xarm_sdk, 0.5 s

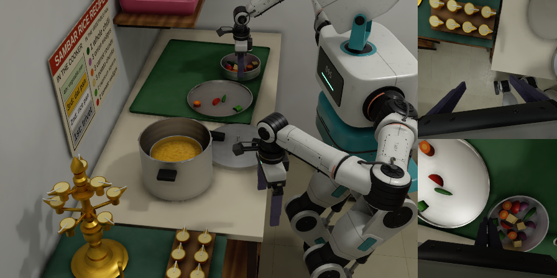R 285 -585 43, 0 0 -100, -21 -98 0, 3. L 390 275 158, 0 0 -100, 0 -100 0, 128. Base. Camera 684 1256 1190, -11 -78 -62, -99 16 -3
right.set_servo_cartesian([284.9, -585.3, 43.5, -180.0, -0.1, -12.2])
right.set_gripper_position(22)
left.set_servo_cartesian([389.6, 275.1, 158.1, 179.9, 0.0, 0.0])
left.set_gripper_position(850)
base.move(0.0, 0.0, 0.0)

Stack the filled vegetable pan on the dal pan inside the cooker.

right.set_servo_cartesian([327.3, -516.6, 88.5, -179.8, 0.1, -3.5])
right.set_gripper_position(0)
